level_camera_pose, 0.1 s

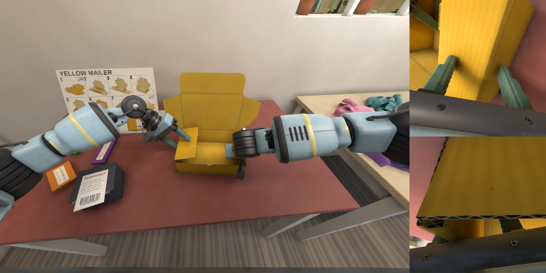R 142 466 350, 14 86 50, -99 16 -1, 46. L -94 407 363, 64 77 -2, -77 64 3, 62. Base. Head 0 46. Camera 493, 0 72 70, 100 0 0
R536616338514586550401516499046 L477602341564577498423564503062 B500500500 E500500

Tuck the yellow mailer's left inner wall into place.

R535618338515585550401517500046 L478603341541591506409541506062 E499500
